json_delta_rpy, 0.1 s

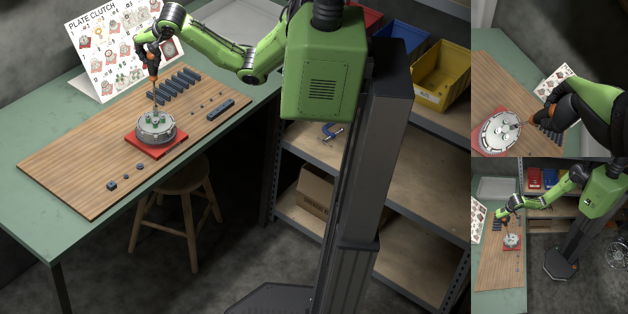R 518 -352 1166, -9 -15 -98, 86 -51 -1, 23, tips 16 27 125, 23 64 126, 6 65 125, -10 43 56. Base. Camera 177 1252 2317, 3 -73 -69, -100 -8 4

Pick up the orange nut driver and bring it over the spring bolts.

{"arm": {"position": {"x": 0.1, "y": 0.0, "z": -1.2}, "grip": 0.08}}
